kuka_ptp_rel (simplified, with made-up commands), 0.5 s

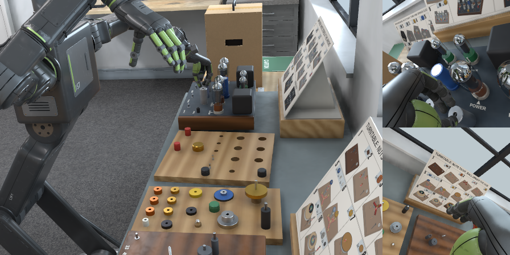R joints 130 65 -85 106 -93 104 -128, 422 -337 453, 0 0 -100, 97 -26 0, 96, tips 15 -12 123, 21 106 124, 4 106 125, -13 107 122, -28 104 102. L joints 96 79 -104 128 48 -85 97, 415 380 147, 1 0 -100, -73 -69 0, 11, tips 15 -34 124, 24 -61 125, 6 -59 125, -10 -40 66, -22 -39 59. Torso joints 440. Base. Camera 650 -1253 735, -16 89 -42, 99 14 -7

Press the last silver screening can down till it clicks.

L: GRIP(0.0)
L: SET_thumb({thumb_x -0.8, thumb_y -6.0, thumb_z 0.1})
L: SET_index({index_x 0.1, index_y 6.0, index_z 0.1})
L: SET_middle({middle_x 0.0, middle_y 6.7, middle_z 0.1})
